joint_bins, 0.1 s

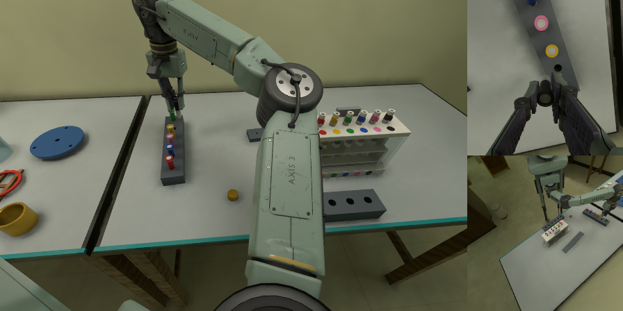R joints -10 108 -82 67 -77 104 -113, 652 431 134, 0 0 -100, -22 97 0, 17. Torso joints 612. Base. Head 26 46. Camera 228 35 483, 62 30 -72, 44 -90 0

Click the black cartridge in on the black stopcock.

138 131 132 134 131 131 128 20 128 128 128 128 128 128
